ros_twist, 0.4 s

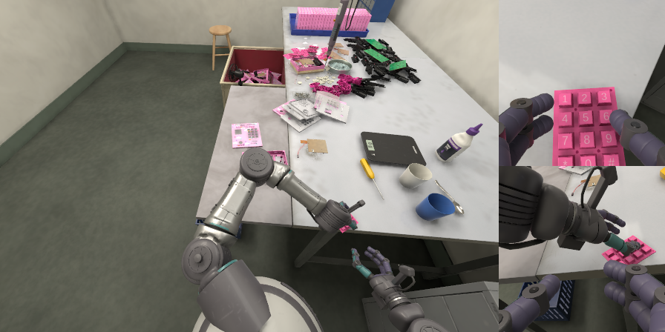R 305 -26 126, 50 77 -39, 78 -60 -19, 26, tips 0 -19 96, 8 19 96, -8 19 96. L 422 46 39, 69 -16 -71, -32 -94 -10, 34, tips 0 23 96, 8 -22 97, -8 -22 96. Camera 28 57 611, 39 47 -79, 77 -64 0

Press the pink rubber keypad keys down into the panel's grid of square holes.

right_twist: {linear: {x: 0.000, y: 0.000, z: 0.000}, angular: {x: 0.00, y: 0.00, z: 0.00}}
right_gripper: {position: 0.026}
right_thumb: {thumb_x: 0.000, thumb_y: 0.000, thumb_z: 0.000}
right_index: {index_x: 0.000, index_y: 0.000, index_z: 0.000}
right_middle: {middle_x: 0.000, middle_y: 0.000, middle_z: 0.000}
left_twist: {linear: {x: -0.002, y: -0.001, z: 0.013}, angular: {x: 0.00, y: 0.00, z: 0.00}}
left_gripper: {position: 0.056}
left_thumb: {thumb_x: 0.000, thumb_y: 0.033, thumb_z: -0.001}
left_index: {index_x: 0.000, index_y: -0.033, index_z: 0.000}
left_middle: {middle_x: 0.000, middle_y: -0.034, middle_z: 0.000}
